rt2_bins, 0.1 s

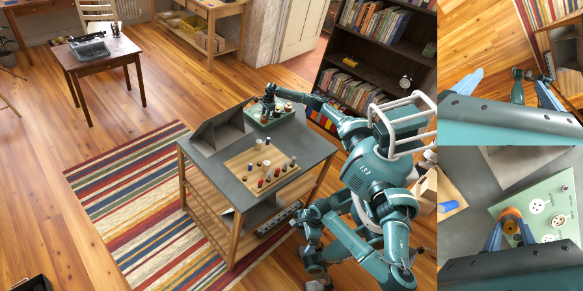R 419 -642 105, 0 0 -100, 43 -90 0, 35. L 367 271 208, 0 0 -100, 0 -100 0, 110. Base. Camera 770 847 1282, -3 -71 -70, -100 -1 5

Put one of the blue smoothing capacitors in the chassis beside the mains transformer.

0 127 130 140 128 128 129 173 128 128 128 128 128 128 0 128 128 128
